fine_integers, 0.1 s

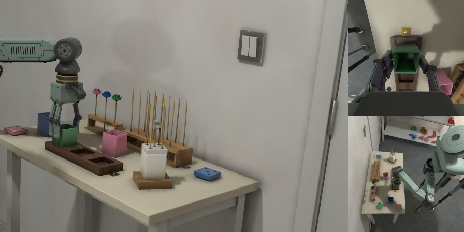R 564 98 68, 0 0 -100, 100 1 0, 62. Base. Camera -317 -1263 520, 68 69 -23, 72 -68 8
56403,9840,6778,-22045,-22376,-5,6242,0,0,0

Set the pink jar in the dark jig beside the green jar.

56402,9840,7078,-22038,-22383,-27,6837,-22,13,1
